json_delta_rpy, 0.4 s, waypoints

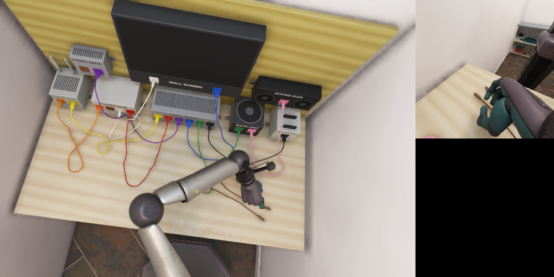R 479 -230 78, 14 -50 -85, -98 -19 -5, 7, tips 17 31 106, 18 63 108, 7 43 74, -10 40 66, -21 39 59. Base. Camera 313 88 1158, 33 -7 -94, 11 -99 11

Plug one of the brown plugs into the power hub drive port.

{"arm": {"position": {"x": -32.3, "y": -11.3, "z": -25.2}, "rotation": {"roll": -1.5, "pitch": 2.4, "yaw": -19.0}, "thumb": {"thumb_x": -0.6, "thumb_y": 0.5, "thumb_z": -0.2}, "index": {"index_x": 0.0, "index_y": 0.0, "index_z": -0.1}, "middle": {"middle_x": 0.0, "middle_y": 0.0, "middle_z": 0.2}, "ring": {"ring_x": -0.1, "ring_y": 0.0, "ring_z": -0.2}, "little": {"little_x": 0.3, "little_y": 0.1, "little_z": 0.0}}, "base": {"forward": 0.1, "left": 0.0, "turn_left": 0.0}}
